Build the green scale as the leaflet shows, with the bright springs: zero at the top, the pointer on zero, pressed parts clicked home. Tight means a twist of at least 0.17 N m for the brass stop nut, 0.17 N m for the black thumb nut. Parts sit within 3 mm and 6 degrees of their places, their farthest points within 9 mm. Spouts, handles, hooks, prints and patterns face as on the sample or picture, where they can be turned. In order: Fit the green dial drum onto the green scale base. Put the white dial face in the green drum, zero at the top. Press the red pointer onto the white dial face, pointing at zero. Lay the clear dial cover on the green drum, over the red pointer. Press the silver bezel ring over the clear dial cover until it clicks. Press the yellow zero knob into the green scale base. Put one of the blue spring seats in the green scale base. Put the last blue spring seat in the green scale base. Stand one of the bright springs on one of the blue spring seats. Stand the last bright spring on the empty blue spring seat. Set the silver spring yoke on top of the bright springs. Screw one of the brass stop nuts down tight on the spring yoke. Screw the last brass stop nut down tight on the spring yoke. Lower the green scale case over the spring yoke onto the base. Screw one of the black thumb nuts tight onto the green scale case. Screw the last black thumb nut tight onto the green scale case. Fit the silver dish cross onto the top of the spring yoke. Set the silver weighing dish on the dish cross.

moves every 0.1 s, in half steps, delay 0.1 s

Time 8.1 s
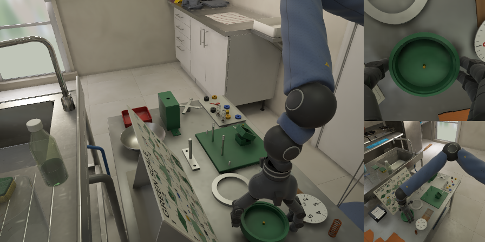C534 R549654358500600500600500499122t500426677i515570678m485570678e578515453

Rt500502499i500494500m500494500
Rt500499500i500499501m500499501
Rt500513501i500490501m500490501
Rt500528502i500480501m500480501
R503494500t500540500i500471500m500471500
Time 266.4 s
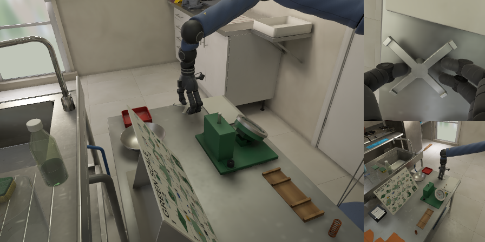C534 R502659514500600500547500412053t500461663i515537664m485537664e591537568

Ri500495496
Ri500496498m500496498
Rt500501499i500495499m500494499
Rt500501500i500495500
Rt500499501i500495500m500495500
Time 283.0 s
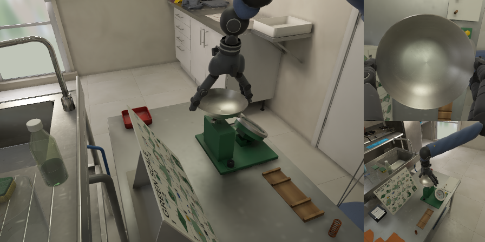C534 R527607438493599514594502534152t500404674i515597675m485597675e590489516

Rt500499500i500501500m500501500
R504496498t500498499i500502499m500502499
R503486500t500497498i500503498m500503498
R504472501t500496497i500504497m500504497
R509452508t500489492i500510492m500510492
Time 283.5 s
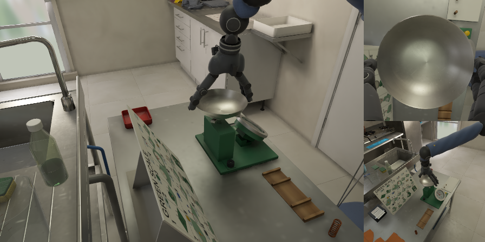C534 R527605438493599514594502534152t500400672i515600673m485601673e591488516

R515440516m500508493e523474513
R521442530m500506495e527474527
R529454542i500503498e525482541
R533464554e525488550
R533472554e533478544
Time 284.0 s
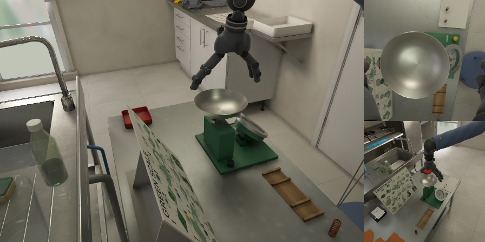C534 R533592448493599513594502534152t500391665i515609666m485608666e599482527

R528480541e537470525
R521482524e526478513
R512490511e507494507
hold
hold
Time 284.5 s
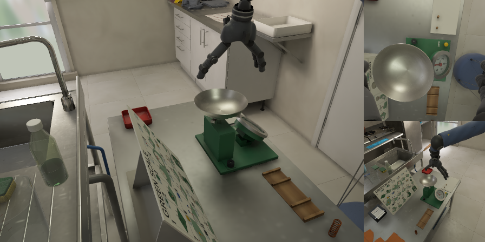C534 R537589455493599513594502534152t500390665i515609666m485608666e605477531

hold
hold
hold
R504496498
hold
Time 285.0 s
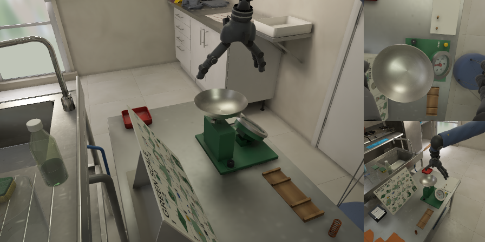C534 R537589455493599514594502534152t500390665i515609666m485608666e605476531

hold
hold
hold
hold
hold
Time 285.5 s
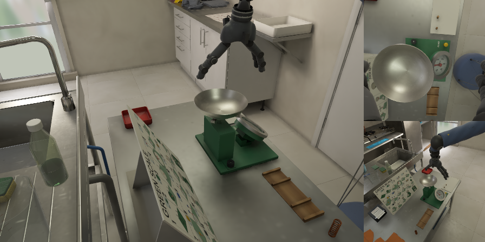C534 R537589455493599514594502534152t500390665i515609666m485608666e605476531

hold
hold
hold
hold
hold
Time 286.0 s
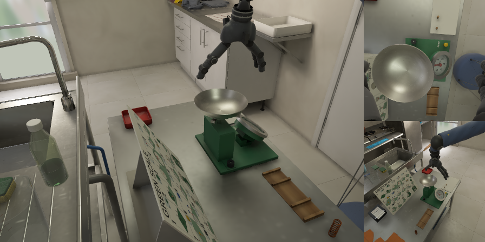C534 R537589455493599514594502534152t500390665i515609666m485608666e605476531

done
